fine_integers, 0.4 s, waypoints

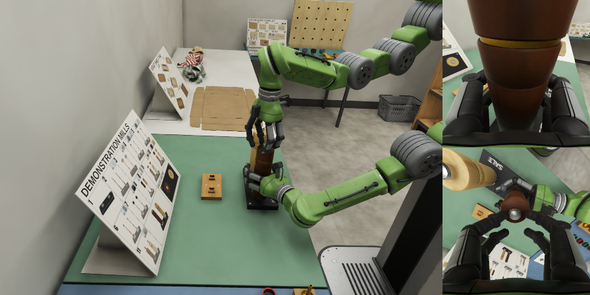R 626 65 1028, 0 0 -100, -56 83 0, 27, tips 18 -21 147, 18 22 147, -18 22 147, -18 -22 146. L 632 13 900, 46 -88 -10, -89 -46 0, 24, tips 18 20 147, 18 -20 146, -18 -20 146, -18 20 146. Base. Camera 787 821 1480, -4 -85 -52, -100 2 5
62575,6471,102773,-9152,30039,35,2743,1828,-2133,14665,1842,2211,14686,-1842,2154,14654,-1842,-2175,14644,63200,1324,89952,16471,-9997,14830,2369,1843,1965,14666,1842,-2004,14618,-1842,-1959,14630,-1842,1959,14633,0,0,0

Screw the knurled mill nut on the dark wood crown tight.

61194,7303,102773,-22177,22179,-30,2769,1828,-2140,14664,1842,2240,14679,-1842,2185,14644,-1842,-2182,14639,63231,1391,89947,16509,-9952,14828,2461,1843,1989,14617,1842,-1992,14604,-1842,-1984,14614,-1842,1984,14618,38,-1,0
